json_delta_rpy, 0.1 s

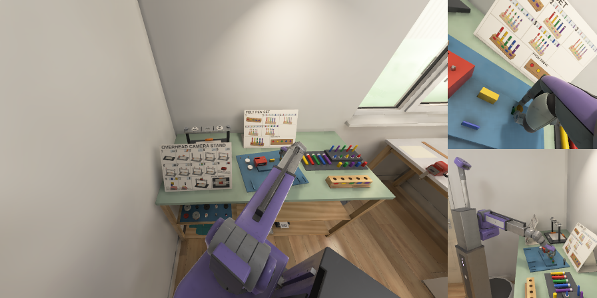R 189 -726 870, 0 0 -100, 65 -76 0, 0, tips 15 35 122, 16 62 122, 7 33 79, -8 29 72, -16 30 62. Base. Head -49 44. Camera 9 107 1668, 48 -54 -69, -75 -66 0

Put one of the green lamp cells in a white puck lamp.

{"arm": {"position": {"x": 0.2, "y": -0.1, "z": 5.0}, "thumb": {"thumb_x": -0.1, "thumb_y": 1.0, "thumb_z": -0.6}, "middle": {"middle_x": -0.1, "middle_y": -0.3, "middle_z": -1.2}, "ring": {"ring_x": 0.1, "ring_y": -0.3, "ring_z": -1.1}}}
